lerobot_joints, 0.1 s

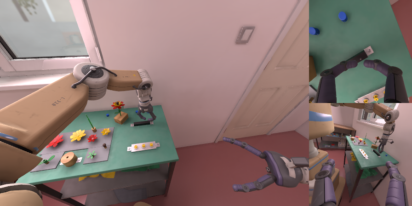R joints 38 49 -25 100 -71 38 115, 357 -155 168, -8 97 -21, 97 12 19, 126, tips 0 -74 146, 0 74 147. L joints 102 13 -121 56 -66 20 -134, 536 247 38, 8 0 -100, 1 -100 0, 13, tips 0 15 130, 0 -14 131. Torso joints 407. Base. Camera 113 30 530, 75 29 -60, 36 -93 0
{"right_j1.pos": 38.0, "right_j2.pos": 49.1, "right_j3.pos": -25.2, "right_j4.pos": 100.2, "right_j5.pos": -71.2, "right_j6.pos": 38.0, "right_j7.pos": 115.4, "right_grip.pos": 100, "right_thumb_x.pos": 0.0, "right_thumb_y.pos": -74.4, "right_thumb_z.pos": 146.1, "right_index_x.pos": 0.0, "right_index_y.pos": 73.6, "right_index_z.pos": 146.7, "left_j1.pos": 101.9, "left_j2.pos": 13.4, "left_j3.pos": -121.2, "left_j4.pos": 56.1, "left_j5.pos": -66.0, "left_j6.pos": 19.7, "left_j7.pos": -133.7, "left_grip.pos": 10, "left_thumb_x.pos": 0.0, "left_thumb_y.pos": 15.1, "left_thumb_z.pos": 130.1, "left_index_x.pos": 0.0, "left_index_y.pos": -14.3, "left_index_z.pos": 130.6, "t1.pos": 406.9, "forward.pos": 0.0, "left.pos": 0.0, "turn_left.pos": 0.0}

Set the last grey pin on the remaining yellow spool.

{"right_j1.pos": 38.1, "right_j2.pos": 49.1, "right_j3.pos": -25.2, "right_j4.pos": 100.1, "right_j5.pos": -71.2, "right_j6.pos": 38.0, "right_j7.pos": 115.4, "right_grip.pos": 100, "right_thumb_x.pos": 0.0, "right_thumb_y.pos": -74.4, "right_thumb_z.pos": 146.1, "right_index_x.pos": 0.0, "right_index_y.pos": 73.6, "right_index_z.pos": 146.8, "left_j1.pos": 101.5, "left_j2.pos": 12.7, "left_j3.pos": -121.7, "left_j4.pos": 54.6, "left_j5.pos": -65.7, "left_j6.pos": 20.3, "left_j7.pos": -134.2, "left_grip.pos": 10, "left_thumb_x.pos": 0.0, "left_thumb_y.pos": 14.9, "left_thumb_z.pos": 130.1, "left_index_x.pos": 0.0, "left_index_y.pos": -14.7, "left_index_z.pos": 130.6, "t1.pos": 406.9, "forward.pos": 0.0, "left.pos": 0.0, "turn_left.pos": 0.0}
